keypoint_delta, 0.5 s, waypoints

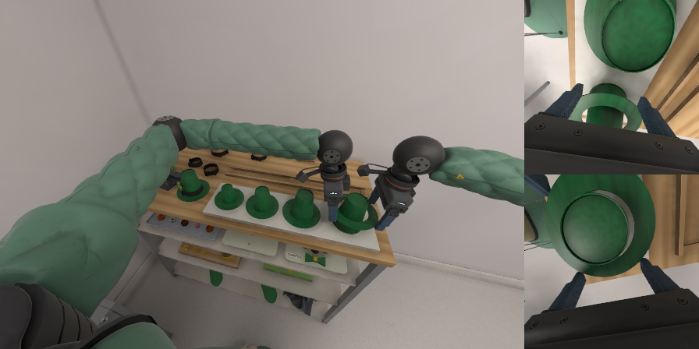R 343 430 333, -3 100 1, 25 0 97, 91. L 220 433 365, 21 98 -6, 25 1 97, 91. Base. Head 14 39. Camera 519, 0 64 77, 100 0 0

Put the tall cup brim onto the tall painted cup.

R499552499500500505497500496 L501552499501499496504500505 B500500500 E501500
